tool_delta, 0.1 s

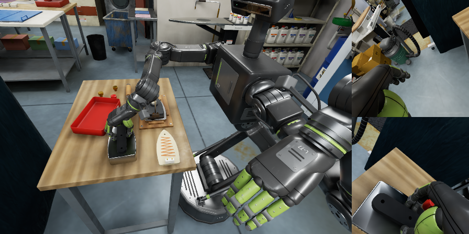R -180 498 452, -3 100 -1, -98 -3 -21, 32, tips 12 23 124, 23 69 126, 5 70 125, -10 43 56, -22 42 51. L 164 308 154, -1 100 0, 89 1 45, 96, tips 15 12 123, 21 -106 124, 4 -106 125, -13 -107 122, -28 -104 102. Base. Camera 1406, 4 65 76, 100 -6 0

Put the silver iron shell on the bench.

R500500501500500500520t501488500i500513500m501513500r500498504l500499501 L500500500 B500500500
